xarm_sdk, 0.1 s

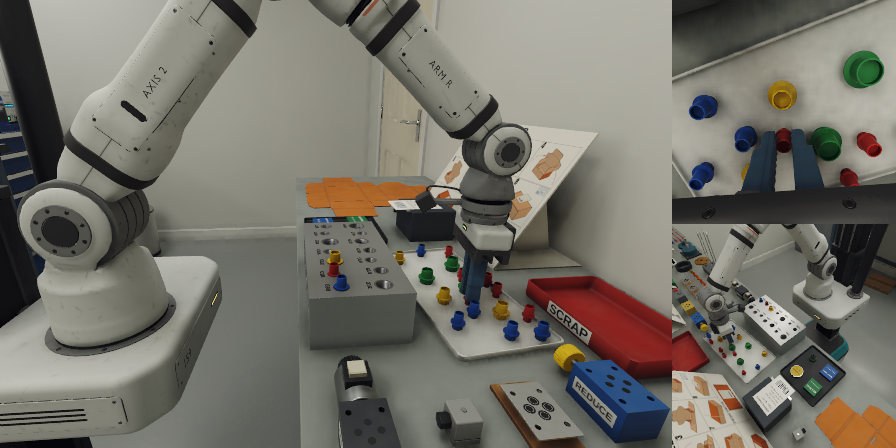R 608 -1 831, -1 0 -100, 14 99 0, 13. Base. Camera 350 -456 1114, 8 94 -34, 100 -8 1
arm.set_servo_cartesian([607.7, -1.0, 830.8, -179.8, -0.3, 172.0])
arm.set_gripper_position(100)
base.move(0.0, 0.0, 0.0)

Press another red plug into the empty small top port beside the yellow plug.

arm.set_gripper_position(2)
